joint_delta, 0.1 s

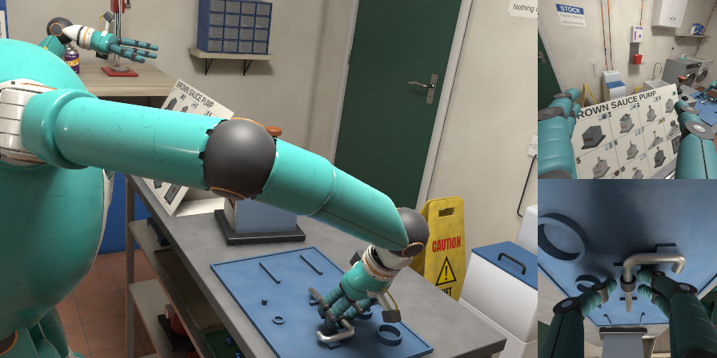R joints 87 72 -104 67 -42 66 -11, 501 -382 28, -5 41 -91, -99 -11 1, 27, tips 0 -23 145, 12 20 147, -12 22 146. L joints -9 46 73 134 -75 73 -102, 302 429 350, 90 -39 -17, -40 -92 -1, 126, tips 0 75 145, 12 -74 147, -12 -74 147. Torso joints 482. Base. Camera 36 -1004 559, 40 85 -35, 92 -39 10

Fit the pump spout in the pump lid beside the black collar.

R499501500502499498501492t500504500i500495500m500496500 B500500500
